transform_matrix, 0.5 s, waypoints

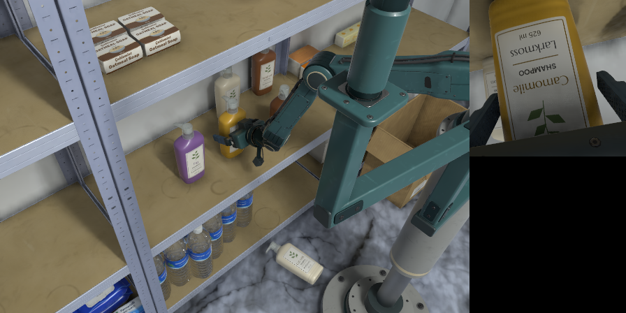R 634 142 567, 88 0 -47, 0 100 0, 110. Camera -131 777 1519, 51 -44 -74, -64 -76 0
matrix: -0.467 0.001 0.884 0.634 0.000 1.000 -0.001 0.142 -0.884 -0.001 -0.467 0.567; gripper: 0.110

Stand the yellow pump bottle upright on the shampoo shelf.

matrix: -0.469 0.001 0.883 0.586 0.001 1.000 0.000 0.142 -0.883 0.001 -0.469 0.574
